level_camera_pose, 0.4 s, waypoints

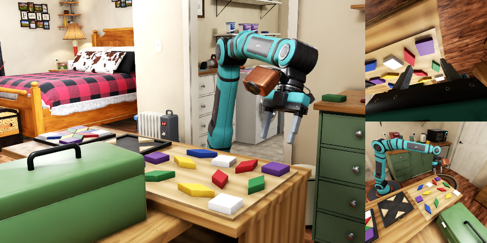R 245 259 949, -29 91 -29, 70 0 -71, 70. Camera 1250, 0 22 98, 100 2 0
R561565487471591471570500429070

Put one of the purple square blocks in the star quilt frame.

R561575485467589467571500430070
